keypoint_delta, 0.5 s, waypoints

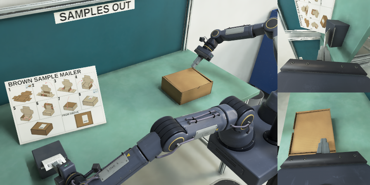R 348 791 1377, -61 71 -35, -50 0 87, 0. L -296 792 618, -68 26 69, 14 97 -22, 0. Base. Camera 923, 1 59 81, 100 -2 0

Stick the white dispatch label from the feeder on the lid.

R500500500502500496498500503 L578465542501505500500496502 B500500500
